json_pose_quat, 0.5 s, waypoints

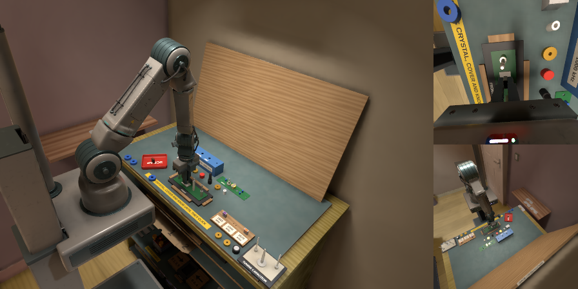R 413 16 864, 1 0 -100, 100 3 0, 7. Base. Camera -179 -739 1700, 59 58 -56, 73 -68 7
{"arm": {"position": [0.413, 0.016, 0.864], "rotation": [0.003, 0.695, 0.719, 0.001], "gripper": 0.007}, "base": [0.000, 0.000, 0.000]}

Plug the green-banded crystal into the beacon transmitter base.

{"arm": {"position": [0.413, 0.016, 0.855], "rotation": [0.003, 0.695, 0.719, 0.002], "gripper": 0.000}}
